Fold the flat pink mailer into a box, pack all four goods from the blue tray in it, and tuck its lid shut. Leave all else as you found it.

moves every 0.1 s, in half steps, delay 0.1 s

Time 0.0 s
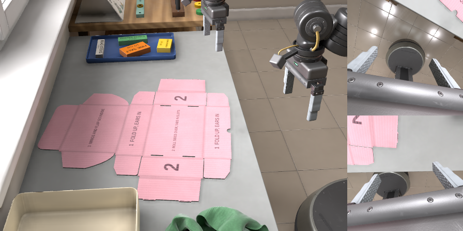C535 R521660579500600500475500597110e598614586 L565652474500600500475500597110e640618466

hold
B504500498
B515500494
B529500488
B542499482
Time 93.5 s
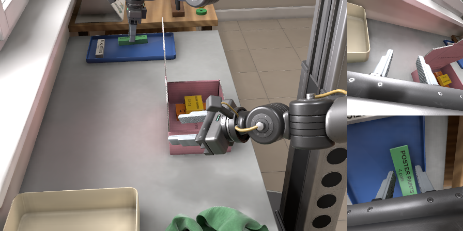C535 R450687643485599498485500599042e513621592 L491644443419538545537475589050e606598397

hold
R500500500
R500500500500500500497
hold
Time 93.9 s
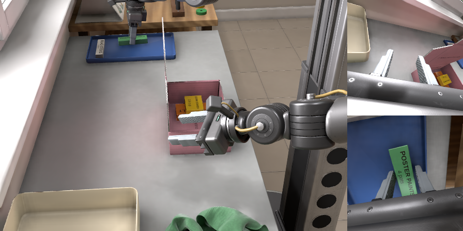C535 R450688643485599498485500599039e513621592 L491644443419538545537475589050e606598397

R500500500500500500497
hold
R500500500500500500497
hold
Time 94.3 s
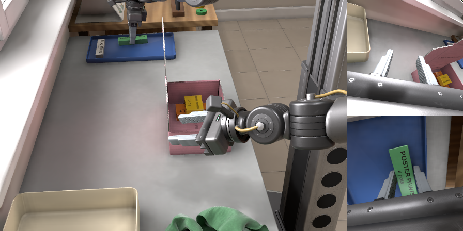C535 R450689643485599498485500599034e513621592 L491644443419538545537475589050e606598397

R500500500500500500497
hold
R500498500500500500497
R500488500500500500497
R503474496500500500497
R516446487500500500497
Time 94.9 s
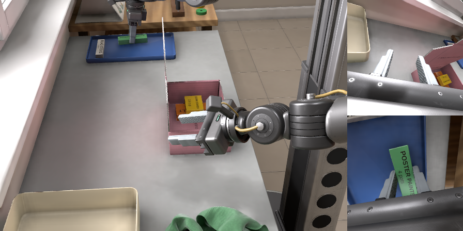C535 R450687643485599498485500599033e513621592 L491644443419538545537475589050e606598397

R535426471500500500497
R553436444500500500497
R563462421500502500500
R568482408499504498497
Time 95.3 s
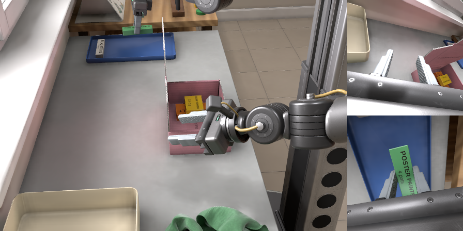C535 R459674634484599499486499599033e527626585 L491644443419538545537475589050e606598397

R569488402
R569490402
R568490405498502501500
R568490405498504501500
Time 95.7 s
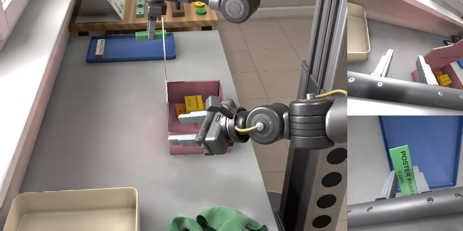C535 R471672617485599499487499599033e542628578 L491644443419538545537475589050e606598397

R568490403e605494487
R568490403499504498500e607488504
R568490405e605482517
R567490406500502500500e600478530
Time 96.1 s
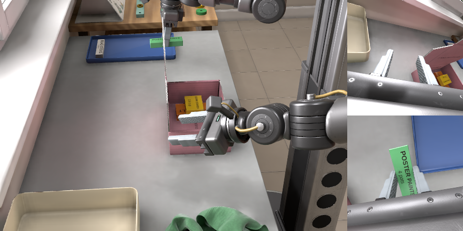C535 R484670598485599499490499600033e563627576 L491644443419538545537475589050e606598397

R565490407498502501500e591474555
R562490401498502501500e571474583
R556490398498502501500e537474609
R546494392497502499500
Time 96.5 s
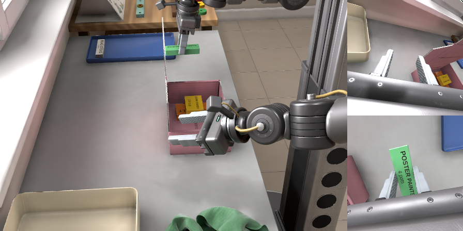C535 R497668578484599500492499600033e581622588 L491644443419538545537475589050e606598397

R533496389497502499500
R518500385
R507502382
R502502380499502498500
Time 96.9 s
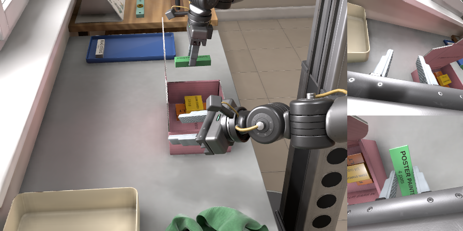C535 R504667556484599499493499600033e572620609 L491644443419538545537475589050e606598397

R499502379
R499502382
R497502383
R495502384
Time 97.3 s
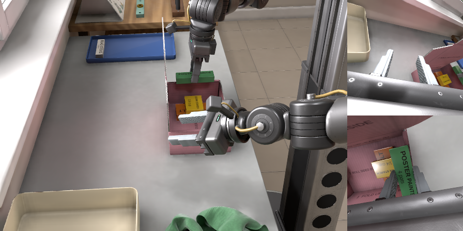C535 R504668530485599500494499600033e550627596 L491644443419538545537475589050e606598397

R496500381498502501500
R499500382
R499500391
R500500428
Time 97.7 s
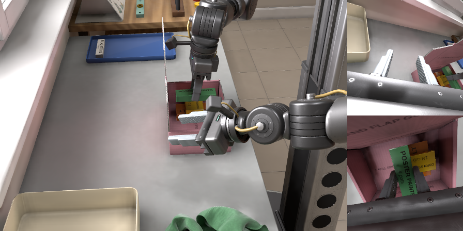C535 R504668509484599500495500600033e541628583 L491644443419538545537475589050e606598397

R499500471
hold
hold
hold
